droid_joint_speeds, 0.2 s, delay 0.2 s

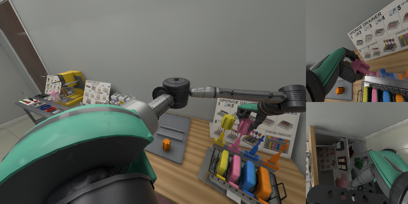R joints -50 -10 30 82 112 -61 -14, 74 -222 701, 55 83 -9, 57 -45 -69, 96, tips 15 -12 123, 21 106 124, 4 106 125, -13 107 122, -28 104 102. L joints 94 32 -90 79 51 -98 98, 610 216 1082, 3 4 -100, -59 -81 -5, 39, tips 14 -17 125, 25 -72 126, 6 -71 126, -10 -43 56, -22 -42 51. Torso joints 336. Base. Head 63 28. Camera 61 81 1420, 38 79 -49, 89 -45 -4

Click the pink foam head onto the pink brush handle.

[0.00, 0.00, 0.00, 0.00, 0.00, 0.00, 0.00, 0.00, 0.000, 0.000, 0.000, 0.000, 0.000, 0.000, 0.000, 0.000, 0.000, 0.000, 0.000, 0.000, 0.000, 0.000, 0.000, -0.04, 0.02, -0.01, 0.03, -0.03, 0.03, 0.02, 0.75, 0.000, 0.000, 0.000, 0.000, 0.000, 0.000, 0.000, 0.000, 0.000, 0.000, 0.000, 0.000, 0.000, 0.000, 0.000, 0.000, 0.000, 0.000, 0.00, 0.00, 0.00]
